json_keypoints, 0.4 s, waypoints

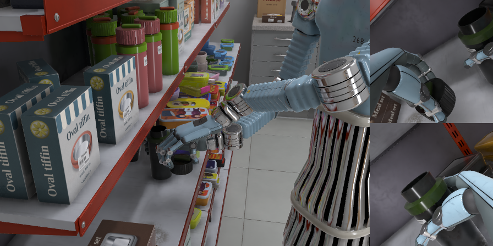R 572 -249 108, 89 40 -21, 42 -91 1, 64, tips 17 51 129, 25 130 127, 6 132 127, -12 135 123, -28 135 106. L 551 -118 135, 1 0 -100, -94 35 -1, 62, tips 16 -52 129, 25 -129 128, 6 -131 127, -11 -124 122, -28 -127 107. Camera 964 742 695, -40 -81 -42, -89 45 -1
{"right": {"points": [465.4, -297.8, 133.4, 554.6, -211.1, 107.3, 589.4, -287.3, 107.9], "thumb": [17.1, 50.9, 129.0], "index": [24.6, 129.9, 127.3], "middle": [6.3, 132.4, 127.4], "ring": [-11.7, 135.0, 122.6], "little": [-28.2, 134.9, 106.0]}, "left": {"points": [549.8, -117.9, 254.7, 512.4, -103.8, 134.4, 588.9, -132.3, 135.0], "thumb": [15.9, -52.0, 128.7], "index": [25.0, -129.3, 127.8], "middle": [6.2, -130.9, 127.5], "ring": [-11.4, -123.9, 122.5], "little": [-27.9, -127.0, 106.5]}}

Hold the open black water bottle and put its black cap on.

{"right": {"points": [400.2, -231.2, 133.9, 494.6, -153.1, 109.5, 521.9, -216.5, 109.9], "thumb": [16.9, 69.1, 127.3], "index": [23.8, 111.1, 126.5], "middle": [6.4, 120.8, 126.3], "ring": [-11.3, 130.2, 123.2], "little": [-27.1, 131.1, 107.6]}, "left": {"points": [505.5, -127.7, 325.7, 471.3, -123.4, 206.0, 537.4, -130.3, 205.3], "thumb": [16.9, -70.9, 127.9], "index": [23.2, -110.3, 126.8], "middle": [6.4, -118.9, 126.4], "ring": [-11.2, -120.5, 122.3], "little": [-27.9, -126.8, 106.6]}}
